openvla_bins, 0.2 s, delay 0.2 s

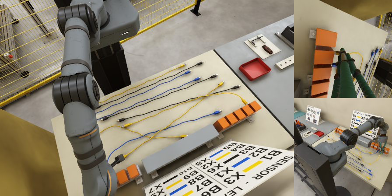R -207 310 691, -29 30 91, -95 -23 -23, 19. Base. Camera 1683, -4 -45 -89

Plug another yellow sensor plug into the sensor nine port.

127 128 128 128 128 128 18 128 128 128
